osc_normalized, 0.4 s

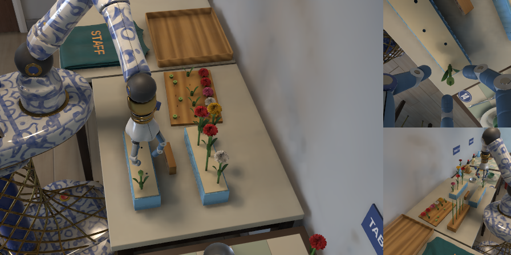R 216 -389 189, -1 1 -100, 9 -100 -1, 50, tips 0 -33 146, 29 17 147, -29 17 147. Base. Camera -184 -1195 1225, 40 57 -72, 84 -54 4

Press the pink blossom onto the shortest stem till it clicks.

[0.445, 0.367, -0.031, -0.006, -0.004, 0.000, 0.28, 0.000, 0.000, 0.000, 0.000, 0.000, 0.000, 0.000, 0.000, 0.000, 0.000, 0.000, 0.000]
